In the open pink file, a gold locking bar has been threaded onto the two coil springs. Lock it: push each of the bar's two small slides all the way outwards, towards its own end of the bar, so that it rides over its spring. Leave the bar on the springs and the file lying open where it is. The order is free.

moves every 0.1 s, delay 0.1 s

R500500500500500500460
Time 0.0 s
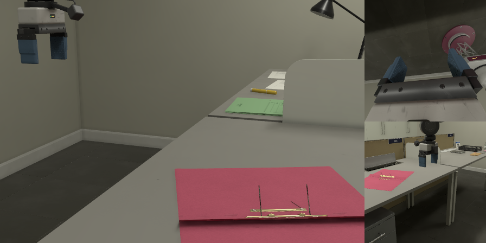C515 R424527495500600500466500406094e310385442

R504500497500501500460
R511500492500503501460
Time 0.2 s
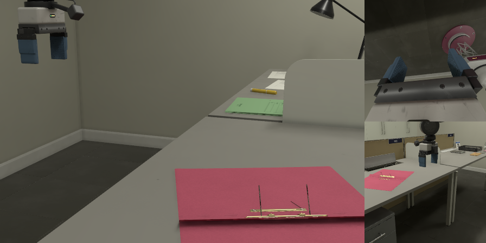C515 R425527495500600500466500406094e310385442

R520501486500506501460
R528501480501508501460
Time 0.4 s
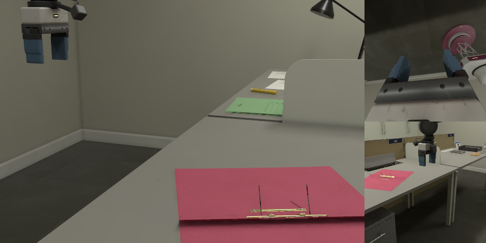C515 R428527493499600500463500407069e311385442

R537501474501510501460
R544502468501512502460
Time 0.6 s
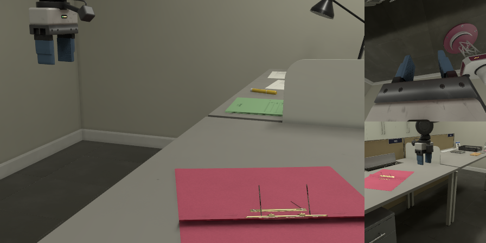C515 R434527488499600501457500410054e315386441

R549504465501513502460
R550505464501514502460
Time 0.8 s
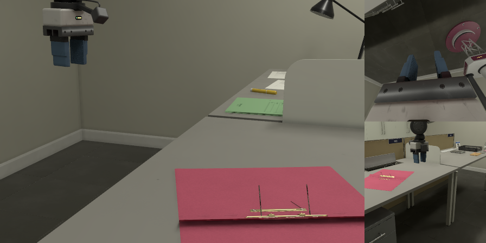C515 R444528481497600502449500414033e321388440

R550506464501514502500
R550507464501514502500
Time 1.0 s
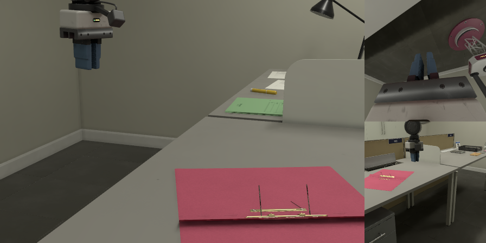C515 R455529473495600503440500420004e329391439

R550508465501514501500
R550509465502514501500
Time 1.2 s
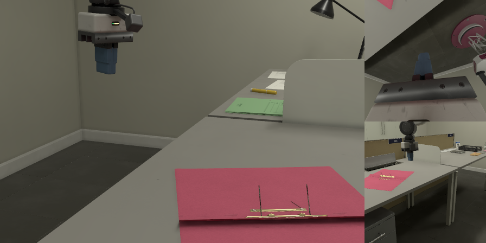C515 R465530465494600505432500427000e338394437

R549510465502513501500
R549511465501513501500
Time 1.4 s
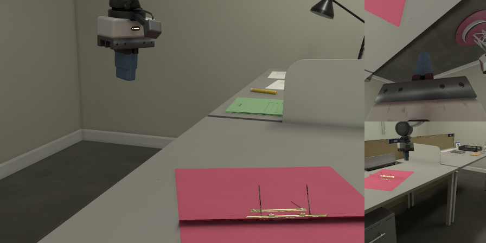C515 R476532457494600507425500434000e346399434

R549511465501514501500
R549513465502514501500
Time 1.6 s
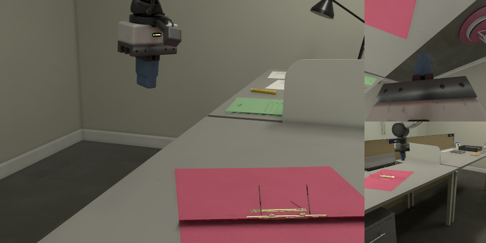C515 R486535449494599509419500442000e354403431

R549515466502514501500
R549516466502514501500
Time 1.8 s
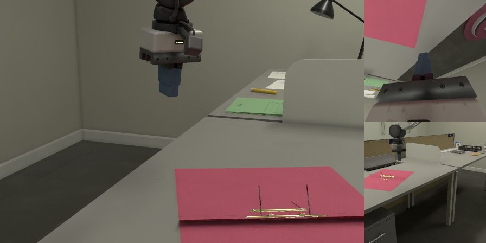C515 R497537442494599511413500451000e362409428

R549517466502514500500
R548519466502514500500
